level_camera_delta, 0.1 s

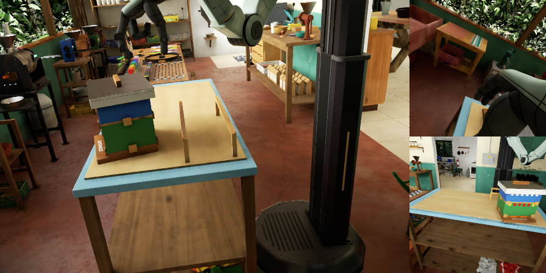R -169 130 894, 5 98 -17, -100 6 7, 79, tips 19 7 149, 31 105 150, 9 105 150, -14 48 80. Base. Camera 1403, -3 40 91, 100 8 0

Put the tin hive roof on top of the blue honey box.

R512499489500495499499t500500500i500500500m500500500r500500500 B500500500
